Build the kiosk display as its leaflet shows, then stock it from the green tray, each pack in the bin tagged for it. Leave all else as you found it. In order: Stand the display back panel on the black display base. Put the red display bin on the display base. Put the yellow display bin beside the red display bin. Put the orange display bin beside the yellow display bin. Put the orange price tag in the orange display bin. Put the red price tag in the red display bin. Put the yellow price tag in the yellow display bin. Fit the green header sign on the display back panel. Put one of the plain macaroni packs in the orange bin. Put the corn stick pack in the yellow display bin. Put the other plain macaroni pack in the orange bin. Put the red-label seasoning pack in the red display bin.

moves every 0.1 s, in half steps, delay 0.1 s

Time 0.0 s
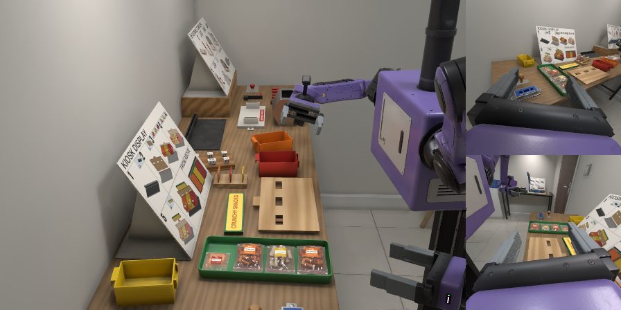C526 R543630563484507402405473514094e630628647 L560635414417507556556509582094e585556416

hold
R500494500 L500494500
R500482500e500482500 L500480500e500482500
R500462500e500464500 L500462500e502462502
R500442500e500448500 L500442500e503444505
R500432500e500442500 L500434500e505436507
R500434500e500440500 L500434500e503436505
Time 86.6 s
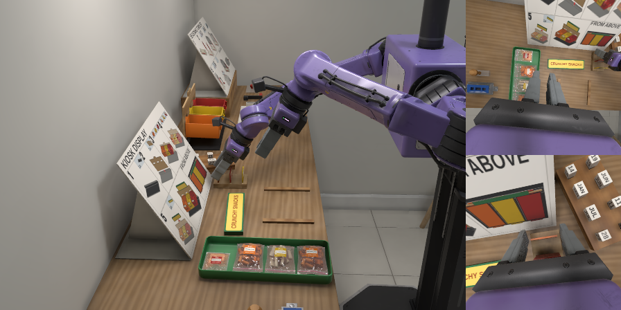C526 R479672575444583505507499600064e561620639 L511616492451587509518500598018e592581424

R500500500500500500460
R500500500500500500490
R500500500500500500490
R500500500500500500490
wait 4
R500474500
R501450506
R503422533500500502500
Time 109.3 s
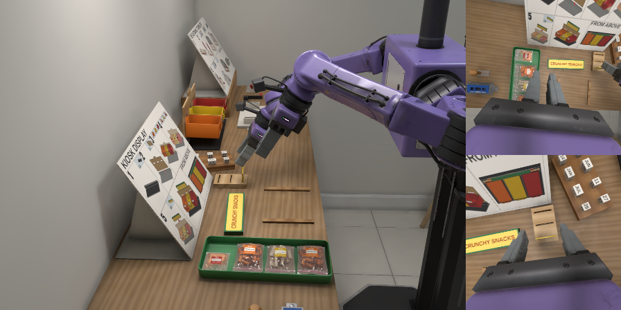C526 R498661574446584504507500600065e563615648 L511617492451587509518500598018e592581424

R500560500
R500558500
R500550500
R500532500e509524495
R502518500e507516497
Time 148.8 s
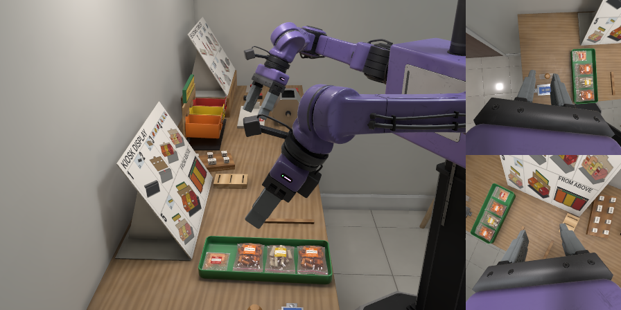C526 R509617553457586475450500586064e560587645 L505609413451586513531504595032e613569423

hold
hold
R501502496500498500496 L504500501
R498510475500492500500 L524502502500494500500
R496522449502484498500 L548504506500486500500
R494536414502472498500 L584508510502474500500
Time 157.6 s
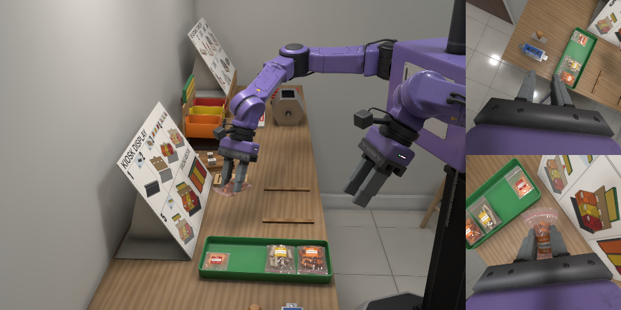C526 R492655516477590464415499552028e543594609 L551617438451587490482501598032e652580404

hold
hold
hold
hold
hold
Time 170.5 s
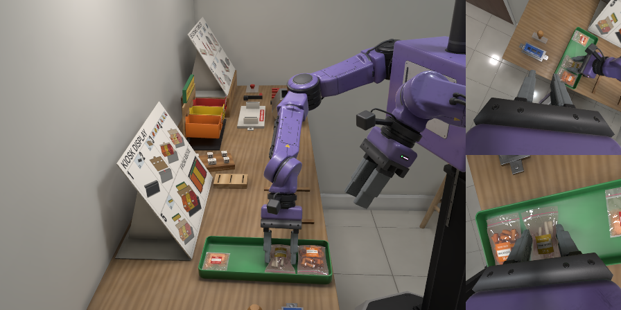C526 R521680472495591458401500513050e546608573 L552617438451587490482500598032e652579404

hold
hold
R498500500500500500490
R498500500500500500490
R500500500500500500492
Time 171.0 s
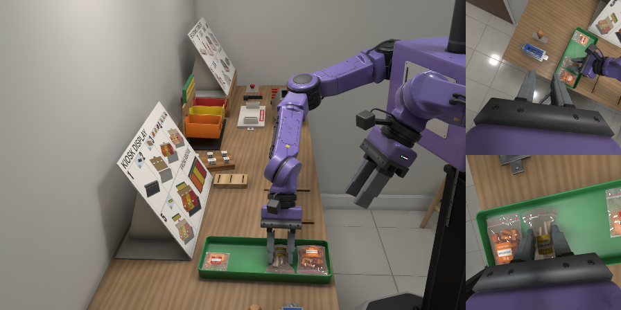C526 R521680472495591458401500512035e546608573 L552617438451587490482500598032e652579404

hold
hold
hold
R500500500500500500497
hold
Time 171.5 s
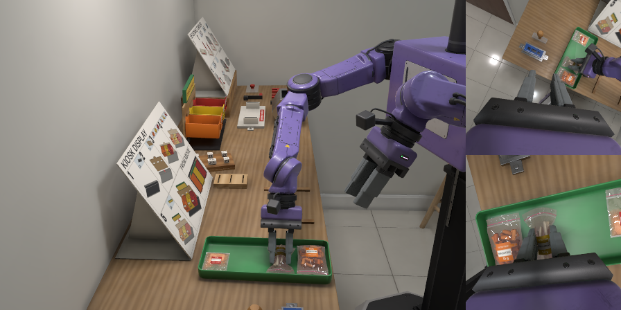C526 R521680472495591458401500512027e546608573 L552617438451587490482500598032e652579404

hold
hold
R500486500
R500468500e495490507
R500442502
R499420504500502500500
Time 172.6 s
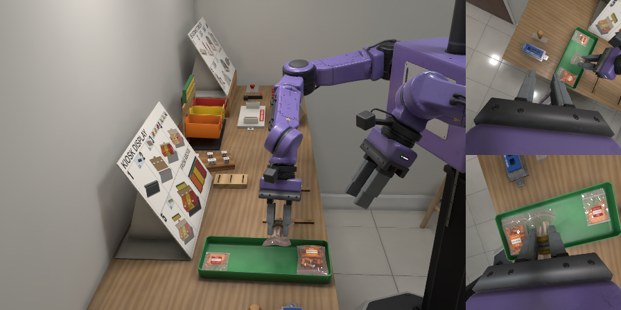C526 R519661477490591459402500522025e542599580 L552617438451587491482500598032e652580404

R480460562500532500500
R487476542500522500500
hold
hold
R500498502
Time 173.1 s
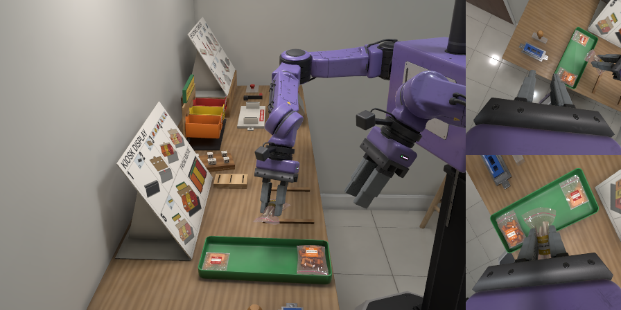C526 R516655487483590460408500538025e541594590 L552617438451587491482500598032e652580404

hold
hold
R496498526500504500500
R489496553500510500500
R479494592500518500500
R474490621500522500500
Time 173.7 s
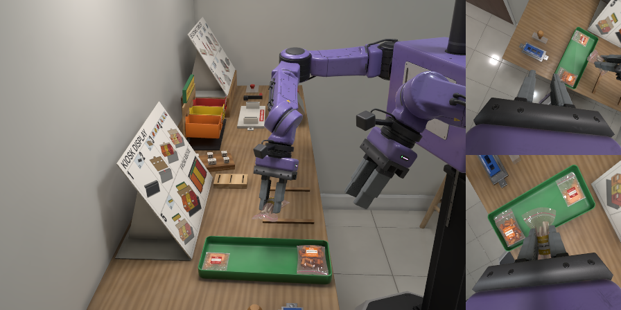C526 R515655491482590461409499541025e541593593 L552617438451587491482500598032e652580404

R469490641500526500500
R469488651500528500500
R469488653500530500500
R468488655500530500500e544494627
R468490655500530500500e550500618
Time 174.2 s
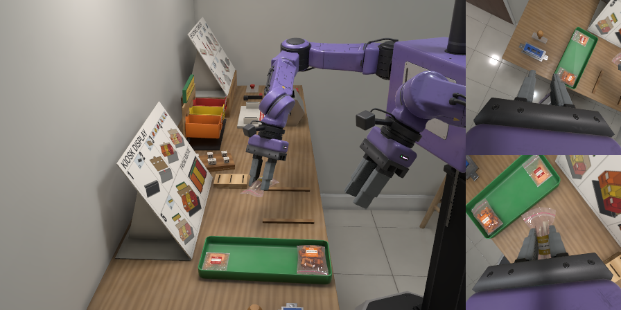C526 R509652517475590464417499556025e544591614 L552617438451587491482500598032e652580404

R466488655500530500500
R466488655500530500500
R466488657500530500500
R468488657502530500500
R468488655502528500500
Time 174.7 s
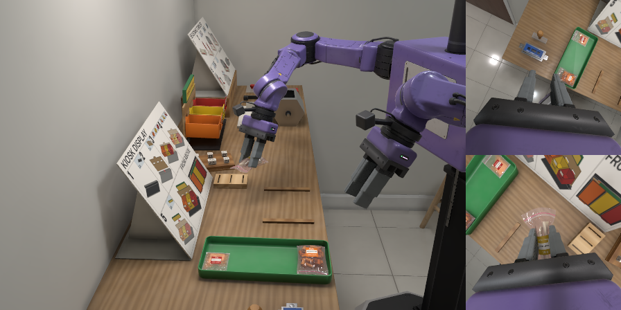C526 R503650546468590469430500571025e554590636 L552617438451587491482500598032e652579404

R468490655500528500500
R468490655500528500500
R468490657500530500500
R468488657500530500500
R468488655500530500500
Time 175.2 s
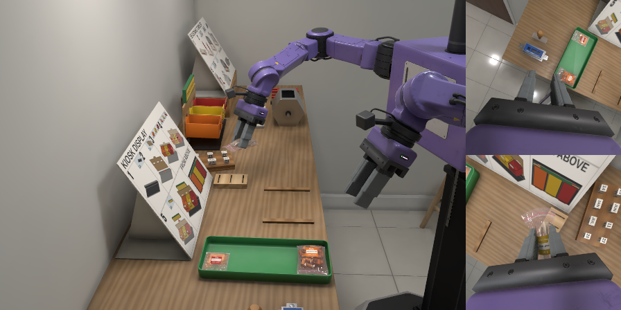C526 R497648575463590475444500583025e569590651 L552617438451587491482500598032e652579404

R468488655500530500500
R468490655500530500500
R468488655502530500500
R468488655500530500500
R468488655500530500500
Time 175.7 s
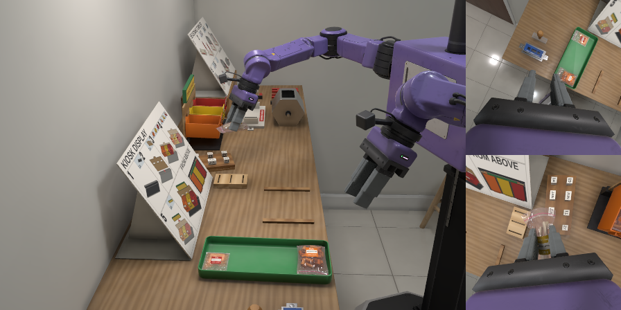C526 R490646604459589483461500592025e582591659 L552617438451587491482500598032e652579404

R468488655500530502500
R468488655500530502500
R470488655500530502500
R470488655500530502500
R470488657502530500500
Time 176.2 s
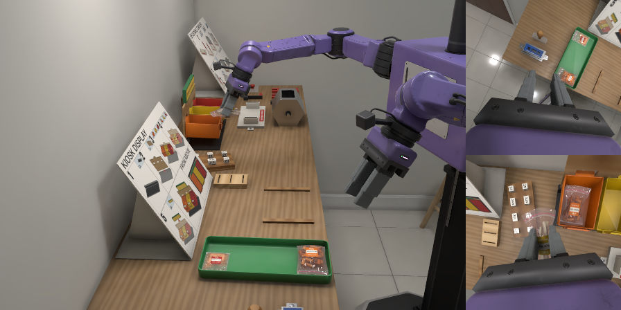C526 R484644633456589490479500598025e589592662 L552616438451587491482500598032e652579404

R470488655502530500500
R470488655502530500500
R467490651500528502500
R452498634500526502500
R437508613500520502500e428492470
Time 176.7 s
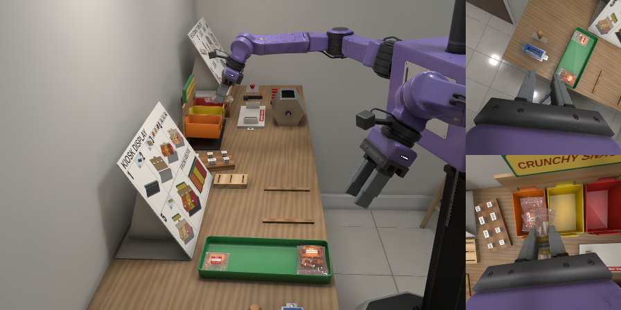C526 R478642662454589499498500600025e588592662 L552616438451587490482500598032e652579404

R429514575502514500500e417496462
R432518542
R453514517
hold
R488502500
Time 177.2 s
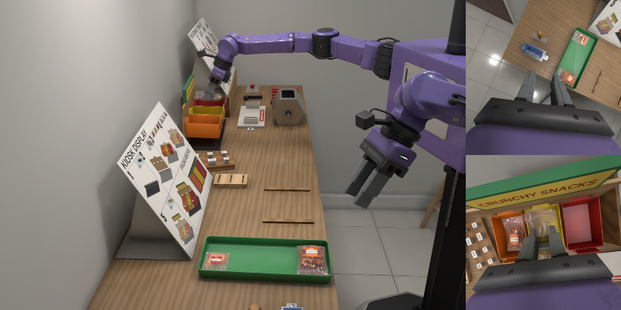C526 R467644675455589502506500600025e575591655 L552617438451587490482500598032e652580404

hold
R498500498
hold
R500502498
R498512500
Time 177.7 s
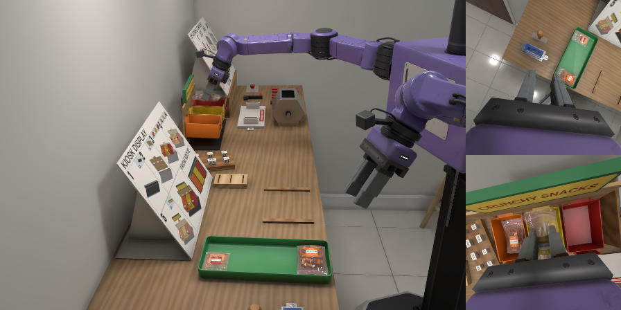C526 R466644675454589503506500600025e573591654 L552617438451587490482500598032e652580404

R498526500
R496544497
R496560497500500502500
R496570499
R496574501
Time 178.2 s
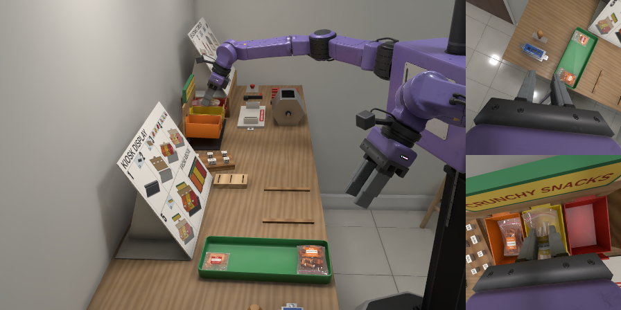C526 R465651674454589503506500600025e572592654 L552617438451587490482500598032e652580404

R496576501
R498574500
R498564500
R498550500
R500530500
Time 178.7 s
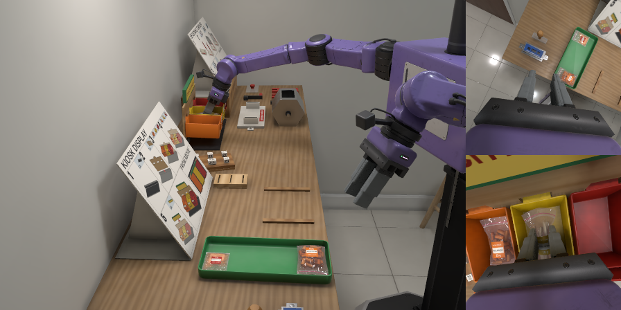C526 R465665674454589503506500600025e569596652 L552617438451587490482500598032e652580404

hold
hold
hold
hold
R500500500500500500519
hold
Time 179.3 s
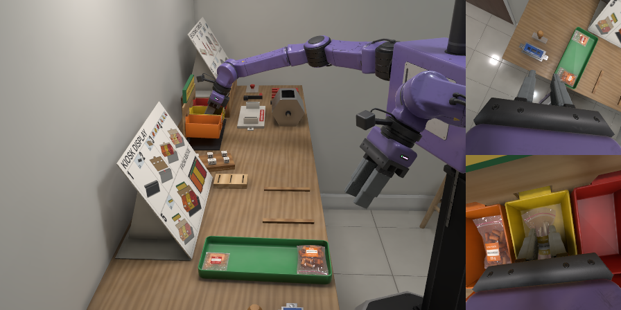C526 R465667674454589503506500600025e569597651 L552617438451587490482500598032e652580404

hold
hold
R500486500
R502462500
R508432499
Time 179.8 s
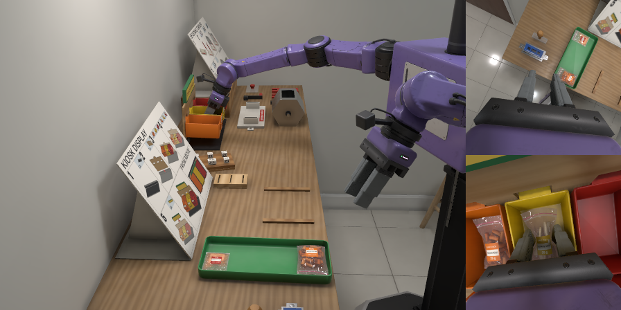C526 R465667674454589503506500600044e569597651 L552617438451587490482500598032e652580404

R518404499
R527394498
R529402499
R523426498
R512456498
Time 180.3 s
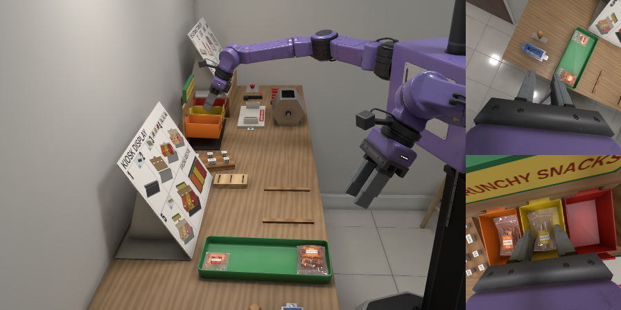C526 R468652674453588503506500600044e575593656 L552617438451587490482500598032e652580404

hold
hold
hold
R502498500
hold
hold
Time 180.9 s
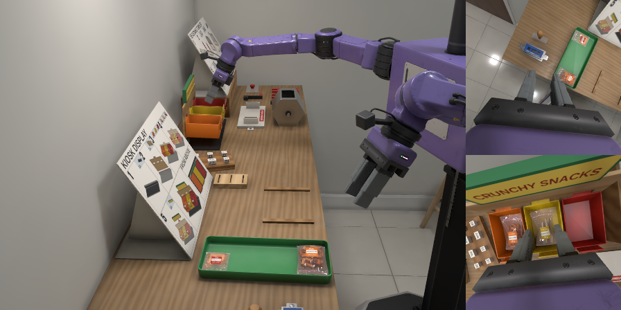C526 R469646674454589503506500600044e577592657 L552616438451587490482500598032e652580404

R508498477500496500513
R516494450500490498500
R529490411500482498500
R538484383500476498500
R545484363502472500500
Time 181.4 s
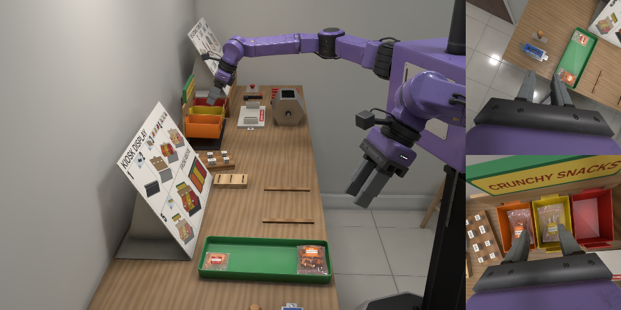C526 R472645667454589500501500600057e580592659 L552616438451587490482500598032e652580404

R546482354500468500500
R547484350500468498500
R549484350500468498500
R549488350500468498500
R549490350500468498500
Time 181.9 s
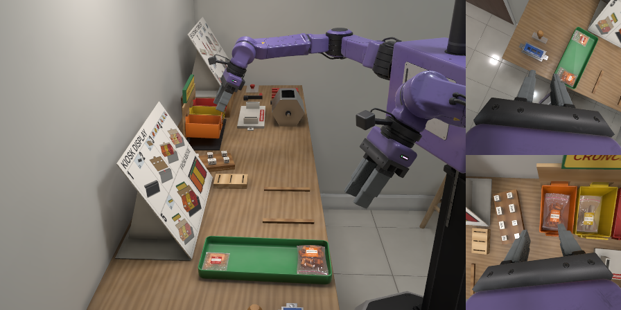C526 R481642640455589493481499598057e587592662 L552617438451587490482500598032e652580404

R549492350500468498500
R549494350500468498500
R551498350500468498500
R551500350498468498500
R551502348500466498500
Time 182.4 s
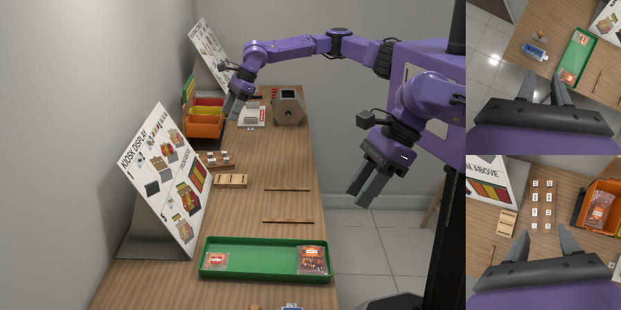C526 R490641612458589484462498592057e587592662 L552617438451587490482500598032e652580404

R551502350498468498500
R551502350500466498500e449492477
R551504350500468498500e442496472
R551504350500468498500
R551506350500468498500
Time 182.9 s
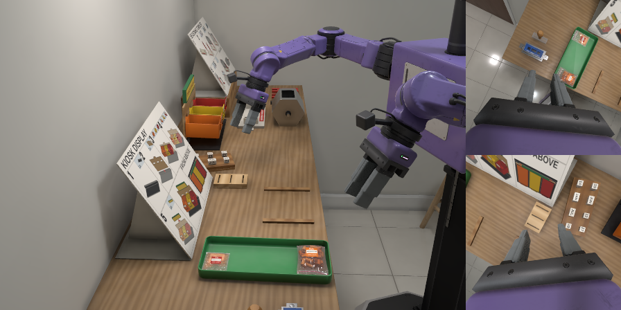C526 R499641584463590477443498582057e579590658 L552617438451587490482500598032e652580404

R551504352500468498500
R551504352500468500500
R551504352500468500500
R551504352498468500500
R553506353498468498500e424494419
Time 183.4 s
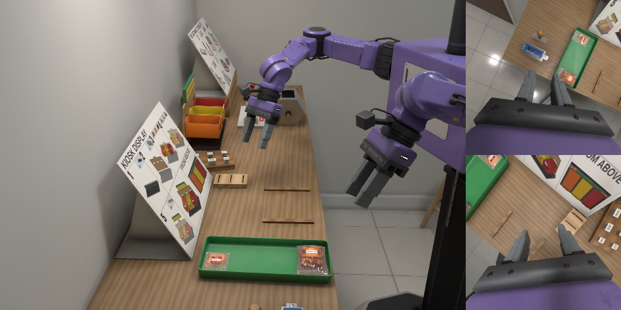C526 R509642556469590470428498569057e565589648 L552617438451587490482500598032e652580404

R553506353500468498500e426496411
R553508353500468498500e427498399
R551508352500468500500e432500394
R551512352500468500500e439506391
R550512354500468500500e446504384
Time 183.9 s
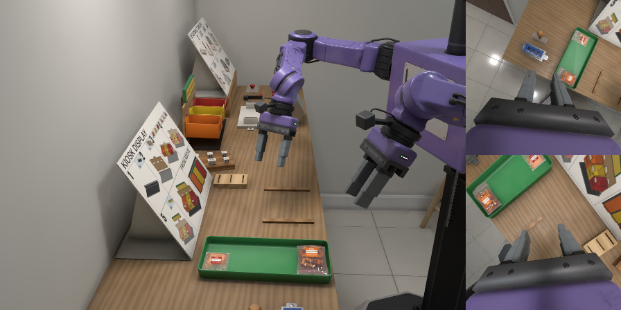C526 R518644528477591465415499552057e551587631 L552617438451587490482500598032e652580404

R550516354500468498500e453506377
R552518355500470498500e462508374
R550520354498470498500
R550522354498470500500
R550524356498468500500
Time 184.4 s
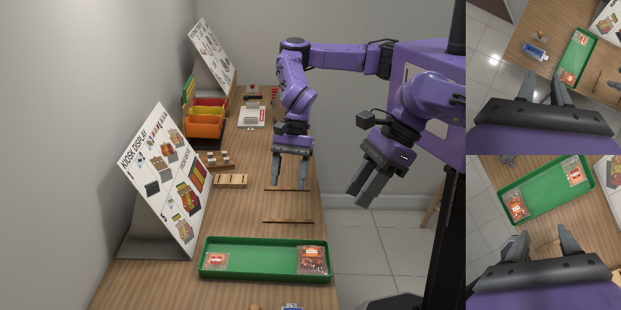C526 R528647500485591462406499534057e542589607 L552617438451587490482500598032e652580404

R550526358500468500500
R547532364500470500500
R542542377500474500500
R531552412498482500500
R517556448
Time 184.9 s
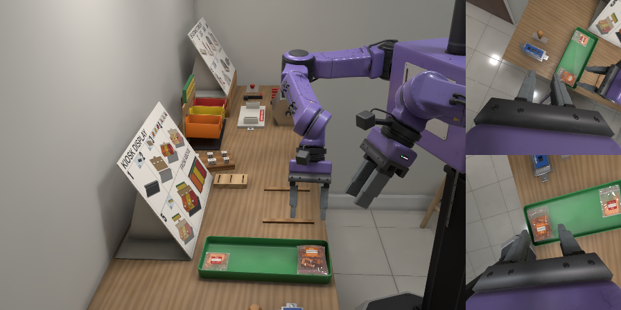C526 R537653475494592460401500515057e542592582 L552617438451587490482500598032e652580404

R506544479
R499526494498498502500
hold
R500502500
hold
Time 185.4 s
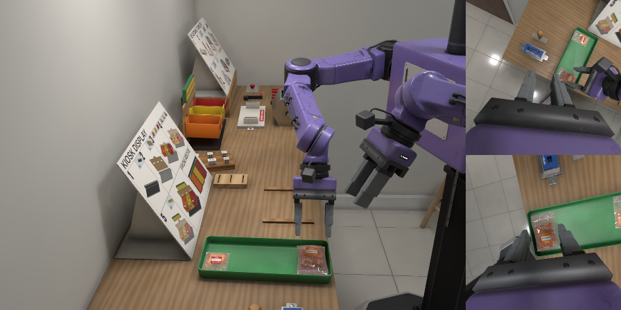C526 R539660470495591459401500512057e543597576 L552616438451587490482500598032e652580404

hold
R498516502500498500500
R498536502
R498560502500496498500
R500576500
R498582502
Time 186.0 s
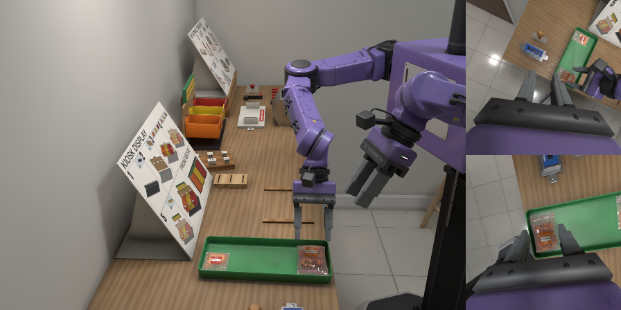C526 R539663470495591459401500511057e543599575 L552616438451587490482500598032e652580404

R500578502500498500500
R500566502
R502552500
R502534500
R500518500500500500497
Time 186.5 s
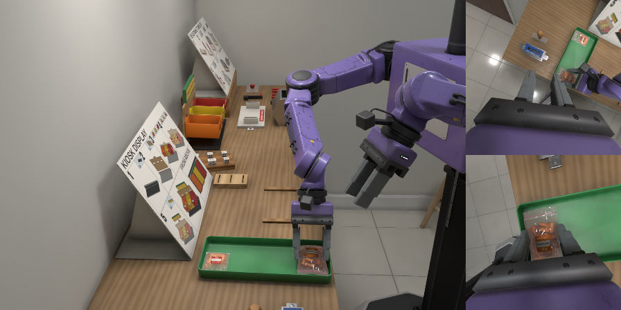C526 R539677470497591459400500510057e545606574 L552617438451587490482500598032e652580404

hold
hold
hold
R500502500500500500490
R500502500500500500490
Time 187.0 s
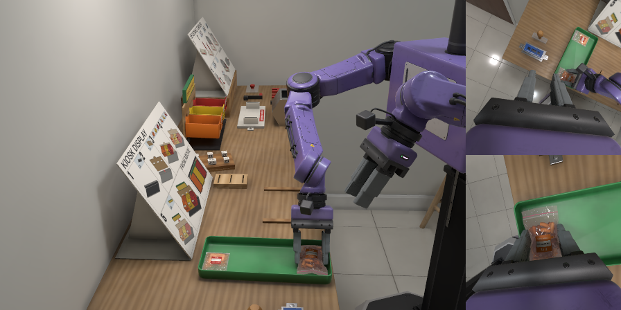C526 R539679470497591459400501510054e545607574 L552616438451587490482500598032e652580404

R500502500500500500492
hold
R500502500500500500494
hold
R500504500500500500496
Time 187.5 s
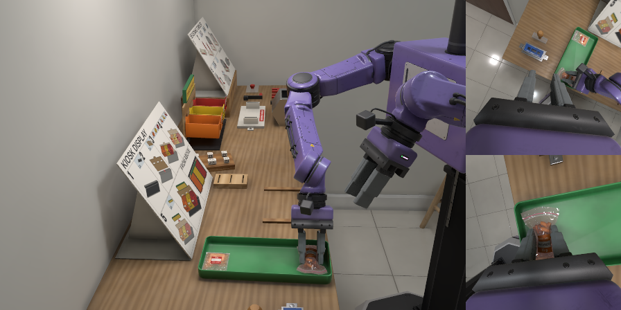C526 R539679470497591459400501510031e545607574 L552616438451587490482500598032e652580404

hold
hold
hold
R500488500
R500470500
R500442500
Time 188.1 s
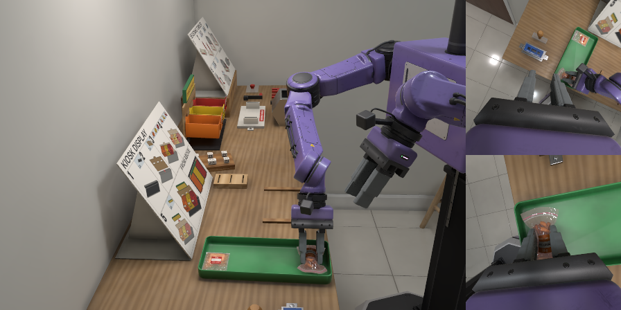C526 R539679470497591459400501510028e545607574 L552617438451587490482500598032e652580404

R497420504500502500500
R493406517500510502500
R484406536500520502500
R475416555500530502500e484454560
R469430568500538500500
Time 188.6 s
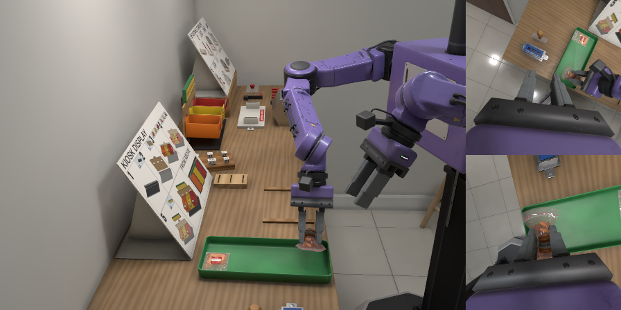C526 R537664473493591459401500515028e543599577 L552617438451587491482500598032e652580404

R469446568500538500500
R472460558500534500500
R483476540
hold
hold
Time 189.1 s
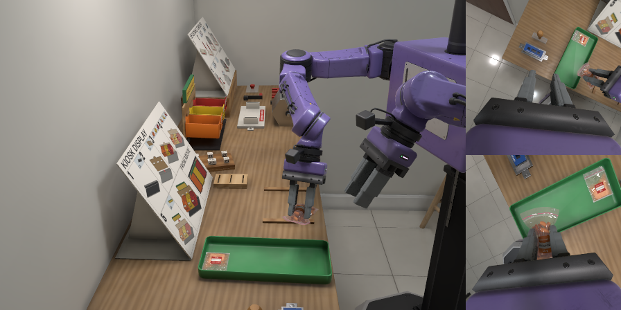C526 R532655484485591461406500535028e541593588 L552616438451587491482500598032e652580404

R497498504
hold
hold
hold
hold
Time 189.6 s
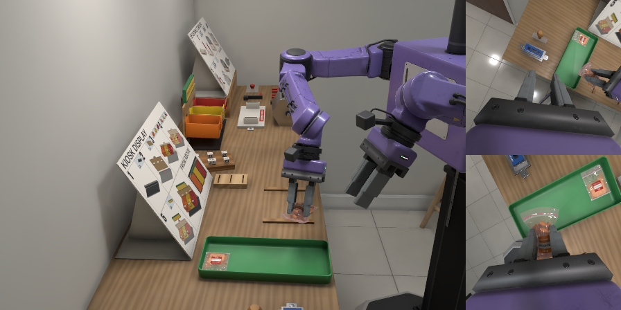C526 R532655484485591461407500536028e541593589 L552617438451587490482500598032e652580404

hold
R492498523500506500500
R484496550500512500500
R470492586500520500500
R461490615500526502500
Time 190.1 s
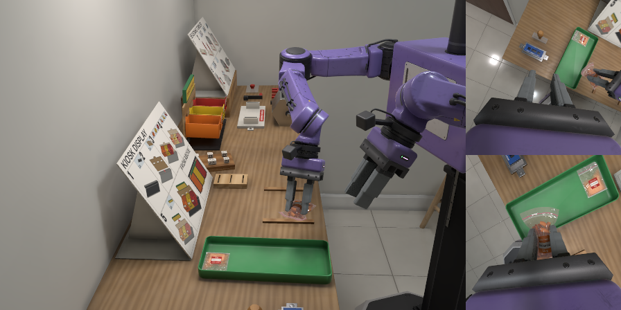C526 R531654488483591462408499539028e541593591 L552617438451587491482500598032e652580404

R454488634500530502500
R450488642500530500500
R450488646500532500500
R450490646500532500500
R450488646500532500500
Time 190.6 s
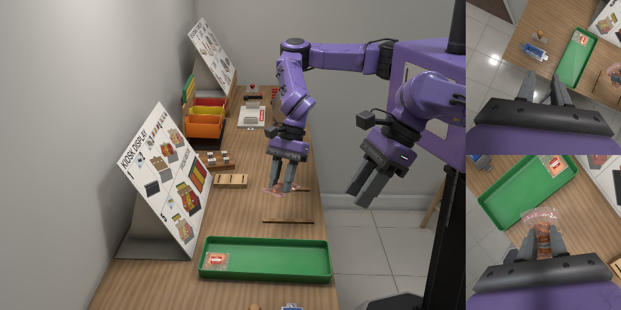C526 R522652513476590465417499556028e543590612 L552617438451587491482500598032e652580404

R450488646500532500500e554498616
R449488648500532500500e559500607
R449490648500532500500e566502604
R449488648500532502500e570502595
R449488648500532500500e573506589
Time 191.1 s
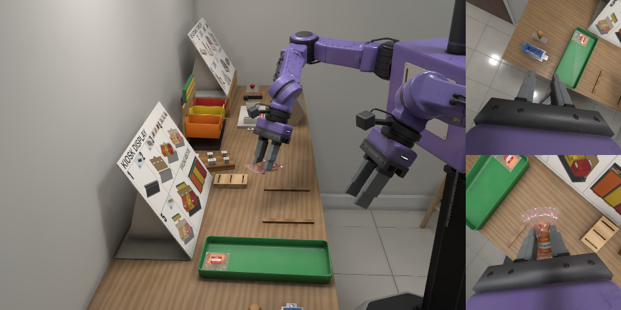C526 R512650540469590470430500572028e553589634 L552617438451587491482500598032e652580404

R449488648502532500500
R449488648502534500500
R449490648502534500500
R449488648500532502500
R451488648500532502500
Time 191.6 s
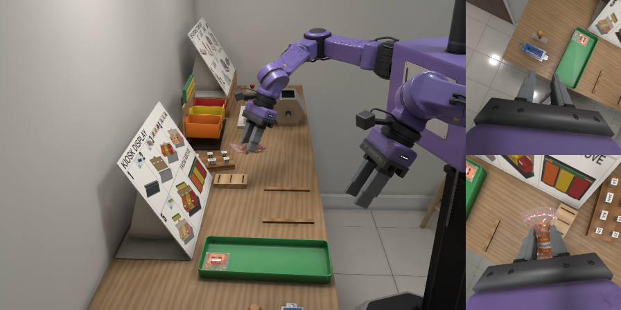C526 R502648568463590477447499585028e566590649 L552617438451587491482500598032e652580404

R451488648500532502500
R452488646500532500500
R451488648500532500500
R452488646500532500500
R452488646500532502500
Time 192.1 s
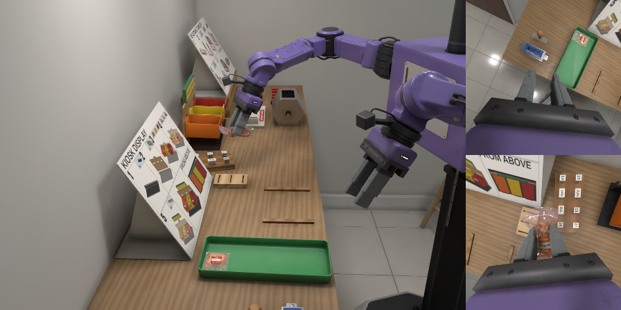C526 R493645595458590485465500594028e578591658 L552617438451587491482500598032e652580404

R451488648500532502500
R451488648500534502500
R451488648500534502500
R451488648500534500500
R452488646502532500500
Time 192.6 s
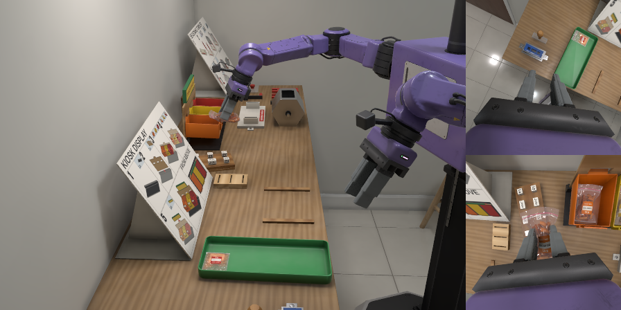C526 R483643623455589494486500599028e584592661 L552616438451587490482500598032e652580404

R450490642502530500500
R439496626502526502500
R427506601500522502500
R424514569e438496470
R431518537e438500468
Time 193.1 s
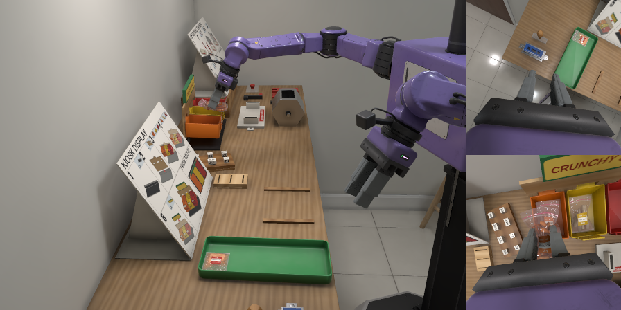C526 R472642647455589501504500600028e581591659 L552616438451587490482500598032e652580404

R451514514502504502500e458504475
hold
hold
hold
hold
